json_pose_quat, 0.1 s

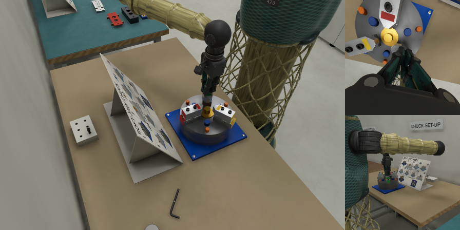R 540 -48 165, 0 0 -100, -49 -87 -1, 4. Base. Camera 1197 246 832, -53 -37 -76, -58 81 1
{"arm": {"position": [0.540, -0.048, 0.165], "rotation": [0.003, -0.967, 0.254, -0.002], "gripper": 0.004}, "base": [0.000, 0.000, 0.000]}

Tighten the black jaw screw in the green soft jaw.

{"arm": {"rotation": [0.003, -0.968, 0.253, -0.002], "gripper": 0.000}}
